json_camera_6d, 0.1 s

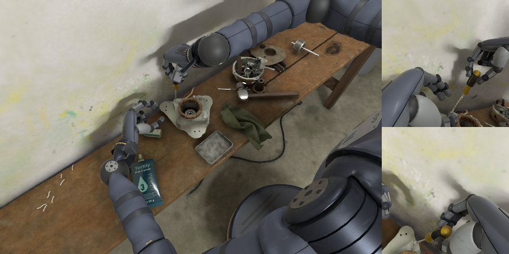R -46 -155 793, -6 41 91, -73 -64 24, 15, tips 14 32 124, 24 61 125, 6 61 125, -10 42 58, -22 41 52. L -103 -43 785, 71 -33 61, 51 85 -14, 31, tips 15 -24 124, 24 -69 125, 6 -70 125, -10 -40 66, -21 -39 60. Base. Camera 783, -3 -53 -85
{"right": {"position": [-0.046, -0.155, 0.793], "rotation": [-0.684, 0.644, -0.342, -0.726, -0.643, 0.242], "gripper": 0.015, "thumb": [0.014, 0.032, 0.124], "index": [0.024, 0.061, 0.125], "middle": [0.006, 0.061, 0.125], "ring": [-0.010, 0.042, 0.058], "little": [-0.022, 0.041, 0.052]}, "left": {"position": [-0.103, -0.043, 0.785], "rotation": [0.475, -0.413, -0.777, 0.513, 0.847, -0.137], "gripper": 0.031, "thumb": [0.015, -0.024, 0.124], "index": [0.024, -0.069, 0.125], "middle": [0.006, -0.070, 0.125], "ring": [-0.010, -0.040, 0.066], "little": [-0.021, -0.039, 0.060]}, "base": [0.000, 0.000, 0.000]}

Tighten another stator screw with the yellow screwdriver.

{"right": {"position": [-0.046, -0.155, 0.793], "rotation": [-0.885, 0.406, -0.226, -0.463, -0.819, 0.340], "gripper": 0.001, "thumb": [0.013, 0.038, 0.122], "index": [0.024, 0.059, 0.124], "middle": [0.006, 0.057, 0.123], "ring": [-0.010, 0.042, 0.058], "little": [-0.021, 0.041, 0.052]}, "left": {"position": [-0.103, -0.062, 0.793], "rotation": [0.341, -0.450, -0.825, 0.598, 0.781, -0.178], "gripper": 0.031, "thumb": [0.015, -0.024, 0.124], "index": [0.023, -0.069, 0.125], "middle": [0.006, -0.069, 0.125], "ring": [-0.010, -0.040, 0.065], "little": [-0.021, -0.039, 0.060]}, "base": [0.000, 0.000, 0.000]}
